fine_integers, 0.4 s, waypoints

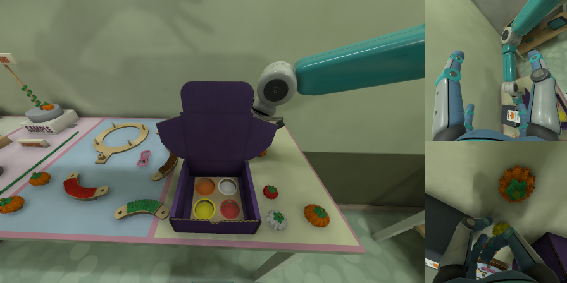R 477 -72 800, 14 25 -96, -86 50 1, 51, tips 0 -17 123, -18 0 81, 0 47 123, -32 0 123. L 342 -7 1260, 26 -89 -38, -96 -28 1, 126, tips 0 73 123, 73 0 123, 0 -73 123, -73 0 123. Base. Head 0 40. Camera 161 0 1097, 76 0 -64, 0 -100 0
47690,-7176,80023,-14375,25042,2155,5083,0,-1684,12345,-1775,0,8130,0,4739,12337,-3162,0,12325,34238,-747,126005,17398,-12859,11550,12610,0,7273,12311,7281,0,12307,0,-7280,12308,-7281,0,12308,0,0,0,14,6995

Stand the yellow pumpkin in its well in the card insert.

47743,-7207,80027,-14358,25041,2134,3223,0,-684,12345,-1703,0,7905,0,3839,12337,-3146,0,12328,34129,-672,126075,17392,-12855,11565,12610,0,7274,12311,7282,0,12307,0,-7282,12307,-7282,0,12307,11,1,-2,12,6982
